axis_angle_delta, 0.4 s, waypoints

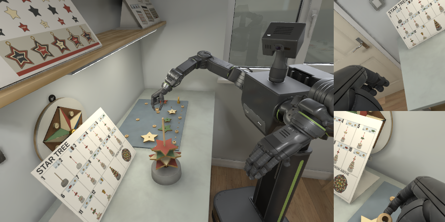R 570 -200 186, 10 49 -87, 98 -20 0, 8, tips 13 25 104, 13 54 105, 6 37 53, -9 35 47, -18 35 43. L 363 437 346, 0 0 -100, -100 0 0, 81, tips 13 10 103, 18 -89 104, 3 -90 105, -11 -90 102, -24 -88 86. Base. Camera 635 746 704, -11 -86 -49, -99 15 -5

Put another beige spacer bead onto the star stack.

right position: 0.2 13.5 9.4; rotation: 0.01 -0.01 1.00 18.9; gripper: 0.0; thumb: 0.1 1.0 -0.3; index: 0.1 -1.0 -0.3; middle: 0.0 0.0 0.0; ring: 0.0 0.0 0.0; little: 0.1 -0.1 0.1
left position: 0.0 0.0 0.0; rotation: -0.98 0.21 -0.07 0.1
base: 0.0 0.0 0.0
